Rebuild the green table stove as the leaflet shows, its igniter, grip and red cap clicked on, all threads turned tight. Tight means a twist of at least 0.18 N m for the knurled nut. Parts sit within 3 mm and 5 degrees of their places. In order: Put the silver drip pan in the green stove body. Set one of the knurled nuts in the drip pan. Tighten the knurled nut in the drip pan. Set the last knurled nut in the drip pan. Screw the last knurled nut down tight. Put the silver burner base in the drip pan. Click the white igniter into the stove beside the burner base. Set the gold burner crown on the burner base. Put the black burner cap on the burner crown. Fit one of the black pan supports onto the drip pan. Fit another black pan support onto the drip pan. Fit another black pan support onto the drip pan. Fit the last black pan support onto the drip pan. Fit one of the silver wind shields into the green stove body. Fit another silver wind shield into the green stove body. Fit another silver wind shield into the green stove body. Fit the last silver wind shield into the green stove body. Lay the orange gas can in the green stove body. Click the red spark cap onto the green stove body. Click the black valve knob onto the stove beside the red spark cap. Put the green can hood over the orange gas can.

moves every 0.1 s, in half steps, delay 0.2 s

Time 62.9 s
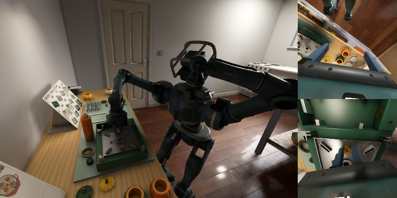C525 R459635412501600500582499557025e455566486 L548578374500600500569499427110e618542354

hold
hold
R499500498500492500500
R499496498500454500500
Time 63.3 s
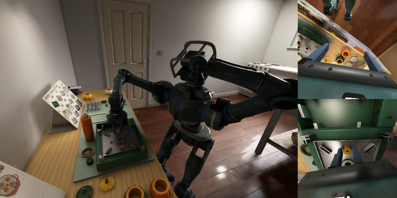C525 R459635412501600500584499554031e455566486 L548578374500600500569499427110e618542354

R500494500500414500500
R499496503500396500500
R498500501500392500500e495512504
R500500500500390500500
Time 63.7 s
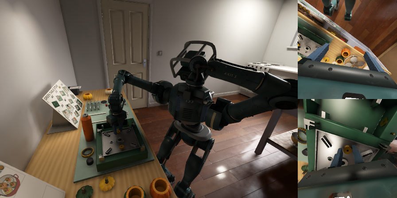C525 R459635412501600500553499585031e454567486 L548578374500600500569499427110e618542354

R502500499500390500500
R500500500500392500500
R500500500498392501500e496510502
R500500500498392501500
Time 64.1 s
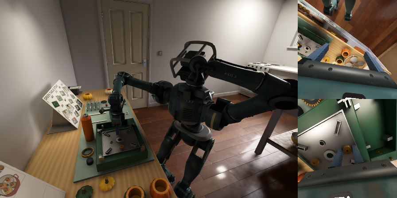C525 R459635412501600501472500596031e453571487 L548578374500600500569499427110e618542354

R500500500500392500500
R500502500500392500500
R500502500500392500500e497508499
R500500500500392500500
